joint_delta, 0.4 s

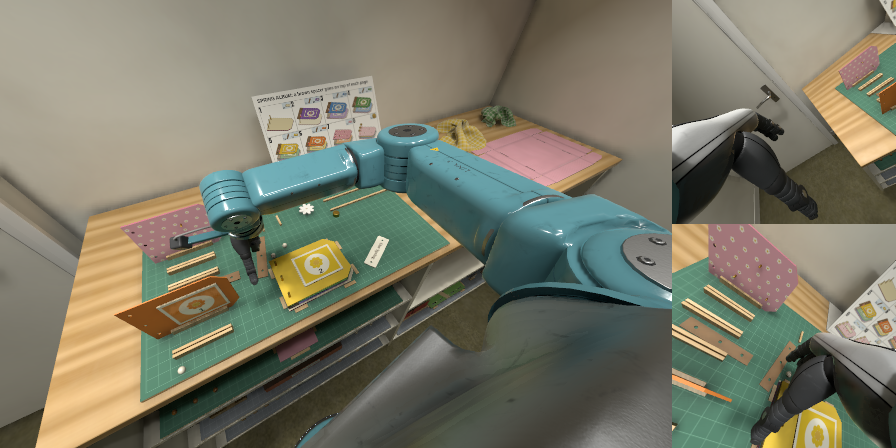R joints 86 26 -89 104 56 -92 99, 489 -84 81, -23 9 -97, 91 -34 -24, 71, tips 15 -13 123, 15 104 124, 6 44 74. L joints 25 83 33 123 91 -104 30, 361 417 363, 0 0 -100, -100 0 0, 96, tips 15 12 123, 21 -106 124, 4 -106 125. Torso joints 288. Base. Head -37 47. Camera 139 -48 522, 54 -41 -73, -60 -80 0

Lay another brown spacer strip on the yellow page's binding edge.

R509537478511482598360478t500516501i500486500m500500499 L501501500499501500500500 B500500500
